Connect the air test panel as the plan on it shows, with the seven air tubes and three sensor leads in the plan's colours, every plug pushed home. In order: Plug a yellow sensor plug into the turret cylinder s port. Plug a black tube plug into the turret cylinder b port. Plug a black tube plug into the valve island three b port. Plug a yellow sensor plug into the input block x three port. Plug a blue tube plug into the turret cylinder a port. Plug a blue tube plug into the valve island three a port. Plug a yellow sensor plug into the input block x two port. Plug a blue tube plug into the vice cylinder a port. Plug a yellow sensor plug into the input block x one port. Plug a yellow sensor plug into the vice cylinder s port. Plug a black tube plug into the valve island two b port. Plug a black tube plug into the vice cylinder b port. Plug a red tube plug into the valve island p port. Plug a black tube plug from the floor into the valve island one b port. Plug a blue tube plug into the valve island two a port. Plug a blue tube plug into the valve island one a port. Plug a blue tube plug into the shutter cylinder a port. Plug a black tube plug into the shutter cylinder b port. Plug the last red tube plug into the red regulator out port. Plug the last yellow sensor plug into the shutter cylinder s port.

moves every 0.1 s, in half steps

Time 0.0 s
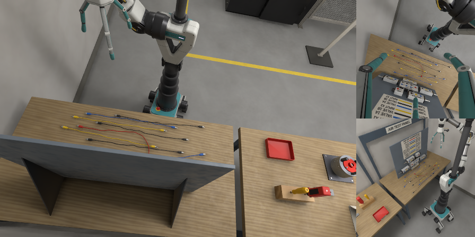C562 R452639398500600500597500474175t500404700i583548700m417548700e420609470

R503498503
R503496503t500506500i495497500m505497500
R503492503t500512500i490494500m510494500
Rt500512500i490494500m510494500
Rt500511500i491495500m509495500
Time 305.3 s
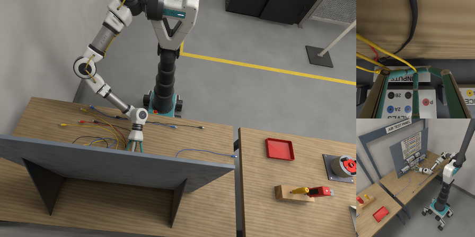C562 R471778309491535407585453475002t500492698i508504696m495503694e412703412

R498498478
R499498484
R500498492
R500498500
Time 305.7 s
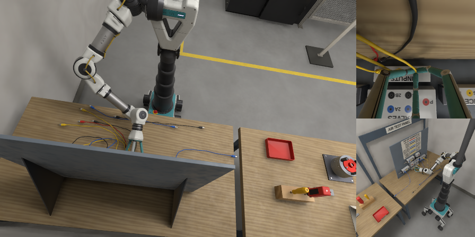C562 R471778309491535407584453475002t500493698i508504697m495504695e412703412

R501500504e498498501
R502500508
hold
hold
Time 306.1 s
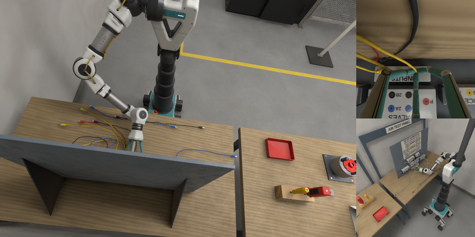C562 R471778310491534406585453475002t500494699i508505697m495504695e412703412

hold
Rt500487501i509504503m488505505
R504496507t500482501i512506503m484507505
R504482513t500482501i514506503m483508505
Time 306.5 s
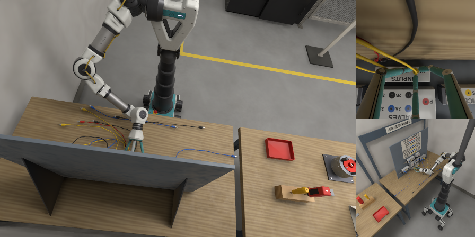C562 R471778311491534406585453475027t500479699i517510700m482510700e412703413

R503462518502500499500t500496500i505502501m494503501
R502442529512500499500t500503500i499499500m502500500
R502430537524502497500t500505500m504498499e453442503
R497426547534506496500e452434501
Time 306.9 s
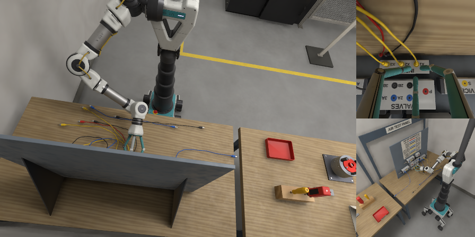C562 R471771315491540409584454472029t500479699i518510700m481511700e406698414

R487436556536514496500t500501500e457438502
R469456565532524497500i499500500e467462509
R449476571522536498500e477484513
R437490572514544498500e486502516
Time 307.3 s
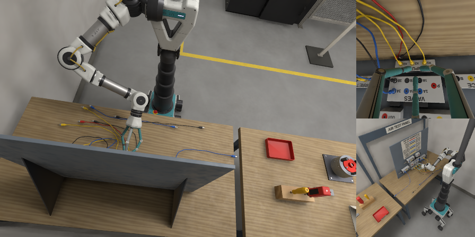C562 R466764325482557420578459454027t500481699i517510700m482510700e400690415

R431498572508548500500e490512517
R428500570506548500500
R428502568504548501500
R428502568504548501500
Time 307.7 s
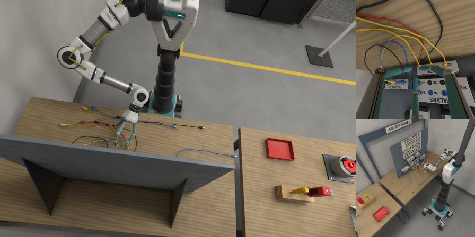C562 R450764340460561432559461430027t500481699i517510700m482510700e399693418

R427502566504548501500
R429502566504548499500e490512522
R427502566504548499500e488508522
R427502566504548499500e484504523
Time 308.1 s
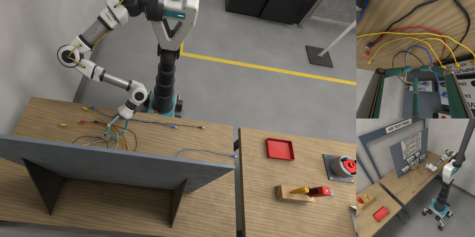C562 R438765350445563445540462417027t500481699i517510700m482510700e397695422

R427502564506548498500
R425502565506548498500
R423500566504550499500
R425500565503548497500
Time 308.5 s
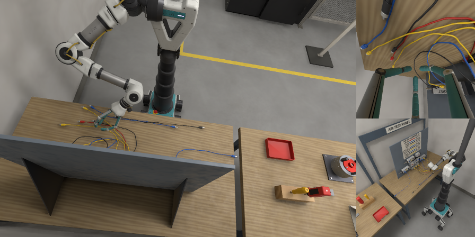C562 R422766364432565467511464407027t500481699i517510700m482510700e394696427

R423502566503548497500
R420506569503548497500e468486540
R414510572503548497500e466478541
R409516576501544498500e460474551
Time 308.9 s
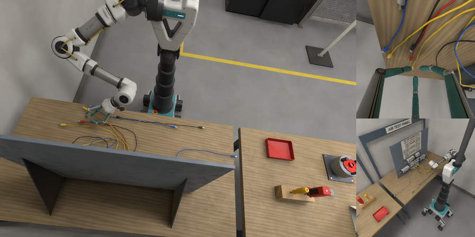C562 R407768378427567488483466407027t500481699i517510700m482510700e388695434

R410524578501540498500e459476560
R417532574501530498500
R428534562501520498500
R449530546
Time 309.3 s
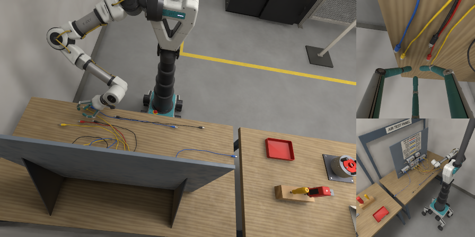C562 R394773389427568501468467411027t500481699i517510700m482510700e382691444

R467522530500504500500
R484512517
hold
hold
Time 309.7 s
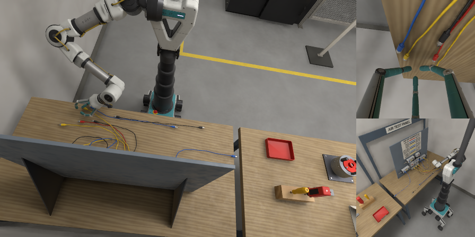C562 R389776393427568502467467412027t500481699i517510700m482510700e380691448

hold
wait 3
R505508517500496500500t500502499i496498498m504498499
R507522531500492500500t500507498i491495497m509495497
R508540543501488502500t500501499i497499499m502499499
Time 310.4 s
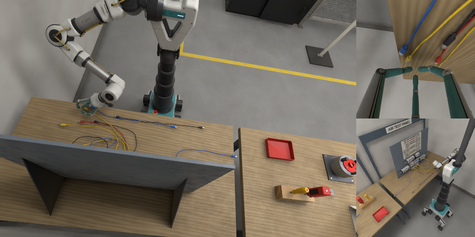C562 R390778395427568501468467411018t500484698i513507698m487507698e380691449

R511548545501486502500t500498501i503502501m498502501
R509546533m496503502
R507534519500494500500
R504520505
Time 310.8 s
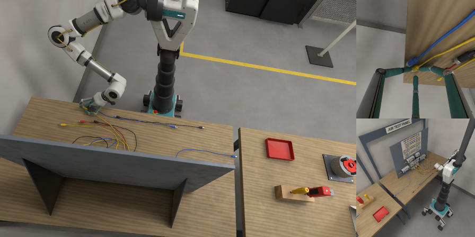C562 R391786400427568496474467409023t500482699i515509699m485509699e381694452

R502510501
hold
Ri501499501
Rt500499501i502499501
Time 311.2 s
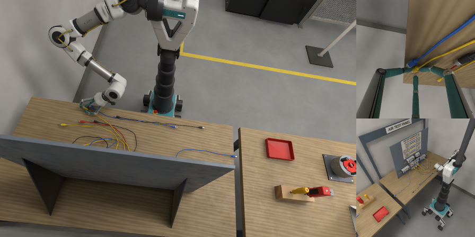C562 R391787401426568496475467409022t500483699i514510699m485509699e381694452

hold
Rt500498501
Ri503498501
Rt500497501
Ri504498501
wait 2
Rt500513498i483489493m502499500
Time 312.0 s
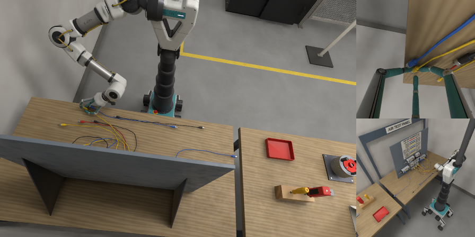C562 R391787400427568496475467409022t500483699i514509699m485509699e381694452

hold
Rt500509499i488492495
Rt500505500i495489497
R501500502i498488497
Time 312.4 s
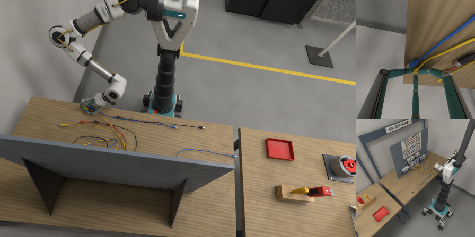C562 R391787400427568496475467409013t500488700i507508697m487508699e381694452

Ri498489498
Ri496490497
Ri494491497
Rt500504499
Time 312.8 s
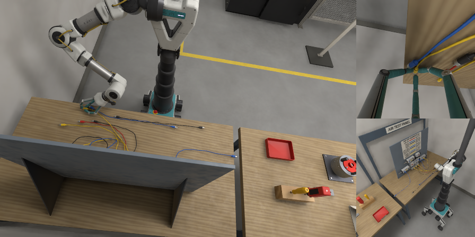C562 R391787400427568496474467409013t500488700i509507698m487508699e381694452

hold
hold
Rt500503499
hold
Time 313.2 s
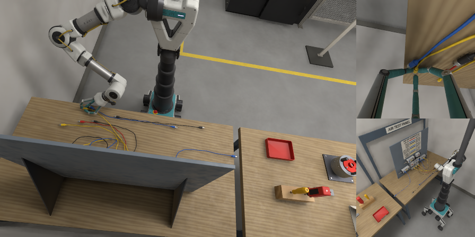C562 R391787400427568496474467409013t500488700i509507698m487508699e381694452

hold
R501498502t500502500i494491497
R501494502
R502478499500498500500
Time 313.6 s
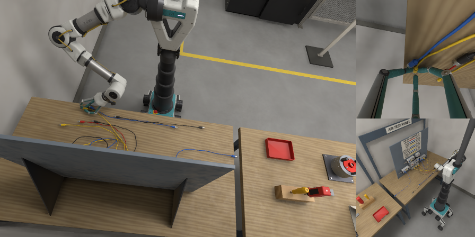C562 R391787400427568496475467409014t500486701i509506698m487508699e381694452

R507460494500494500500t500504499e488476503
R520434476500482500500t500507498i495492497e485468500
R532418458500470500500e485464498
R542410444500460500500t500508499e487466499
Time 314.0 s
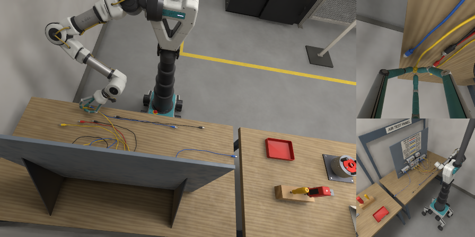C562 R394776395428568487485467407014t500486701i509505697m487508699e379690452

R549406438498456501500e489466497
R561410437498456501500
R571416436498458501500
R584428437498460501500
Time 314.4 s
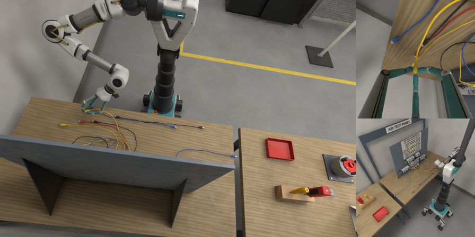C562 R405761382434568469510467406014t500487702i509505697m487508699e378686449

R593438438498464501500
R601448440498466501500
R606456443498468501500e528510438
R608460442498468501500
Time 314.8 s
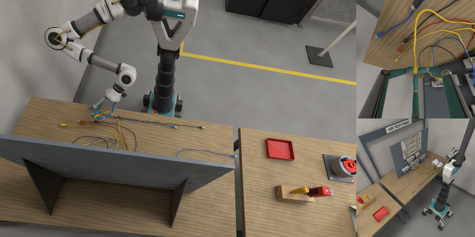C562 R422753371442568456529466410014t500487702i509505697m487508699e382688440

R609462444500468500500
R609466444499468498500
R610470442499468498500
R610478442498466499500e543500438
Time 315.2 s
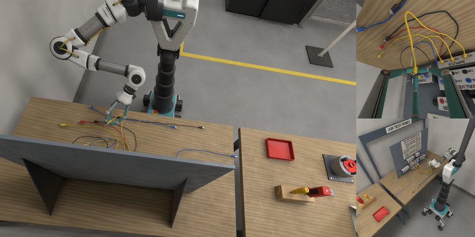C562 R442747360452568445545466417014t500487702i509505697m487508699e390690428

R612482441498466499500
R610488442499466498500
R610492442499464498500
R610500440499464498500
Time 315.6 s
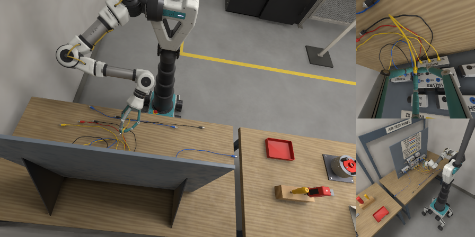C562 R461746349464568436561465429014t500487702i509505697m487508699e399691417

R610504440498464499500e545496454
R610508440499464498500
R610510440499464498500
R603514439499466498500
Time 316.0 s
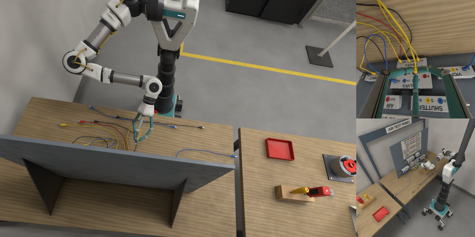C562 R481748337479568430574465443014t500487702i510505697m487508699e408691408

R597518439499466498500e542494465
R588520437499468498500
R579522436499470498500
R570526439499474498500
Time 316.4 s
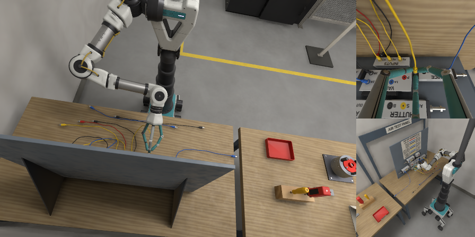C562 R497752326492568428583464457014t500487702i510505697m487508699e415690402

R564528440499476498500
R554528443499478498500
R547528447499480498500e525498485
R535522457498484501500
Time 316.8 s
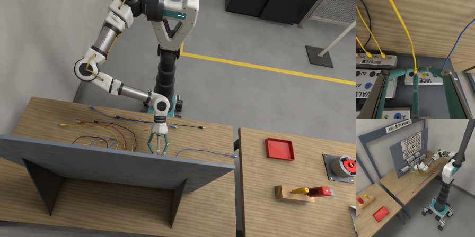C562 R506757316501569427587464467014t500487702i510505697m487508699e421691399

R527514470498488501500
R516506483
R509502493
hold
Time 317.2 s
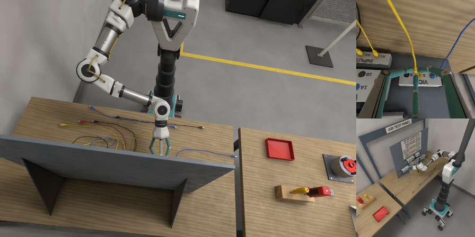C562 R509759312504568427589464471014t500487702i510505697m487508699e423691398

hold
hold
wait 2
R511498495502506499500
R520498490504510499500
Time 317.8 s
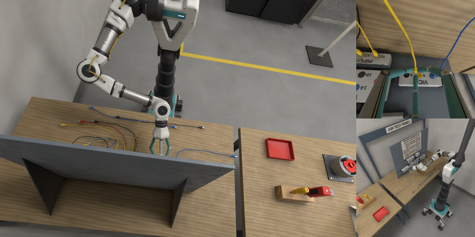C562 R510759312503568427588463470014t500487702i510505697m487508699e424691398

R532498482506516500500
R536498479506520500500
R531496477504518501500
R522498475502514501500
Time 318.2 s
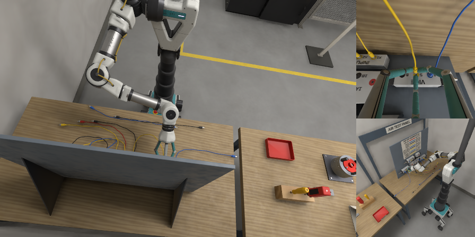C562 R514759308496571430584465459014t500487702i510505697m487508699e433692394

R510498478
R503498482
R500496485
R501496487
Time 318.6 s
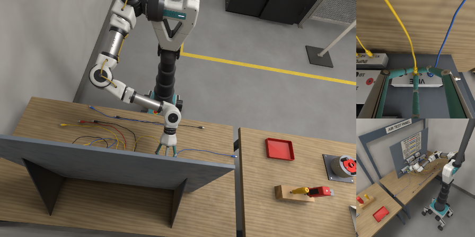C562 R515759305494571430584465457014t500487702i510505697m487508699e437692392

R501496487
R501496489
R501496489
R503496489e503490495
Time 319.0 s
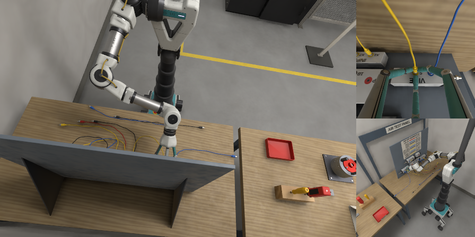C562 R514759303494571430584465457014t500486702i511504697m487508699e438692392

hold
hold
hold
hold
hold
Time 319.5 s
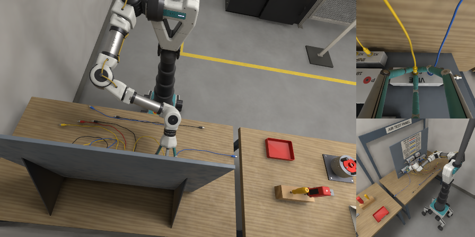C562 R515759302494571430584465457014t500486702i511504697m487508699e438691391

hold
hold
R499498498496500499500
R500500500490500501500
R501500502486500502500
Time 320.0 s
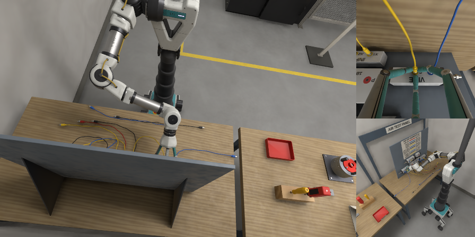C562 R515759302494570429583464458014t500486702i511504697m487508699e438691392

R501502504484500502500
R501500504484500501500
R501500504484500501500
R501500504484500501500
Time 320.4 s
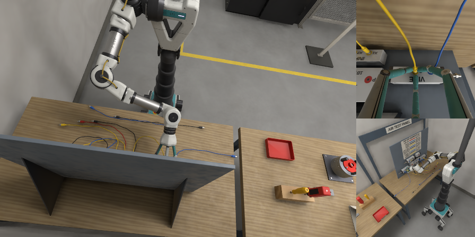C562 R515759303494563423584461461014t500486702i511504697m487508699e437694393

R503502503484500502500
R502500501486500502500
R503500497
R503498495
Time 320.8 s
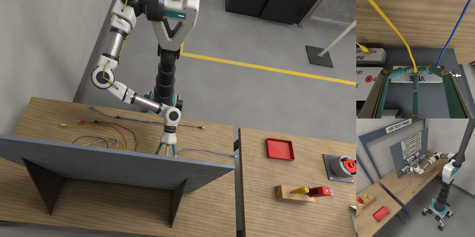C562 R515759303493558419584459464014t500486702i511504697m487508699e438697394

R502498493
R502498493
hold
R501498496
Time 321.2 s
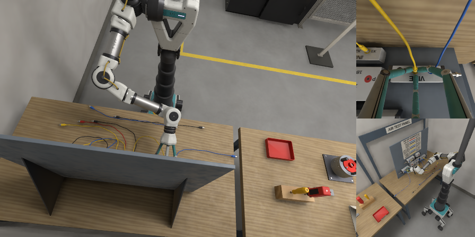C562 R515759302493557418584459464014t500486702i510504697m487508699e438697394

hold
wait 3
Rt500504499i497497499
Rt500499500i500500501
Ri501500500m499501500
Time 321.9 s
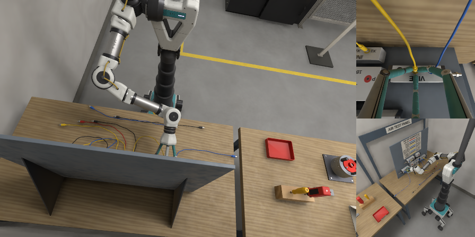C562 R514759301493557418584459464016t500485702i511505698m487508699e438697394

Rt500499500i501500500m498501500
Rt500498500i502501499m497502500
Rt500497500i502501500m496502501
Rt500493499i507504501m492504501
Rt500496498m491505501
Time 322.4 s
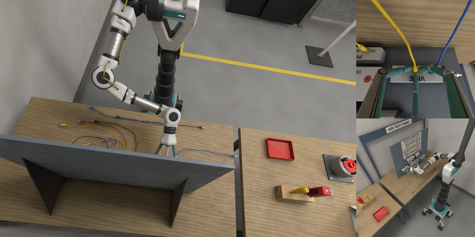C562 R515759301493557418584459465025t500479702i516508698m485509699e438697394

Rt500499498i503503501m490505501
Rt500502499m491505501
R501498502496500501500i498500501m491505502
R501500504492500500500m491505502
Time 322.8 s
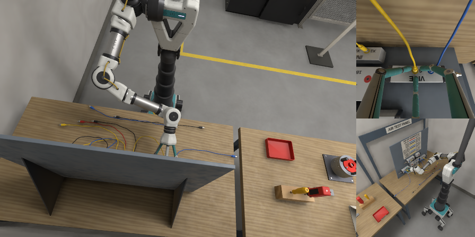C562 R515759302493556418584459465028t500480700i517510699m482510698e438697394

R501506510484500502500m490505502
R502510514476502503500m491505502
R502514520470502502500e509534516
R503516524466502504500i501500500m496502502e511536518
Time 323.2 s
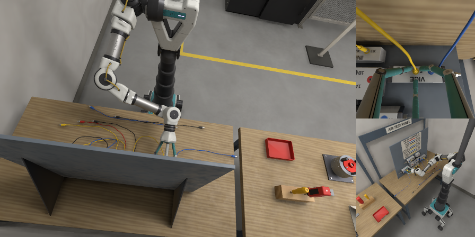C562 R514760303492544410584455470034t500480700i516510699m473516700e439701397

R503516524466500504500t500501499m503498500e513536517
R502516522470500502500m508495499e513534517
R503510518475500501500m509495499
R504506513484500501500m507496499
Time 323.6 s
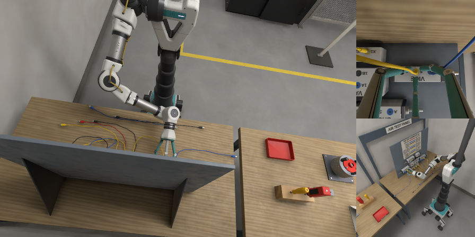C562 R514762306491528404585452478027t500481699i517510700m481511700e441707399

R503502510488500501500
hold
hold
R502498501
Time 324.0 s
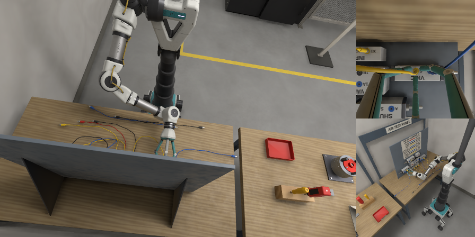C562 R515762307491524403585451480026t500481699i517510700m483510699e442709400

hold
hold
Rt500513498i483490494m517491494
hold
Rt500513498i484491495m515491495
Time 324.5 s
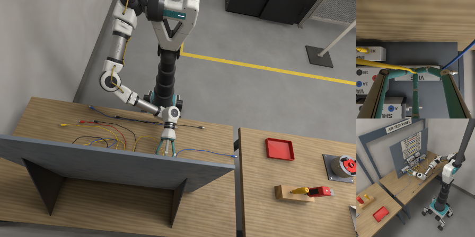C562 R515762307491524403585451480004t500491698i507503696m492504696e442709400

Rt500513498i484493494m515492494
Rt500513497i484493493
Rt500513496
Rt500512496i484491492m516490493
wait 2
R501496496
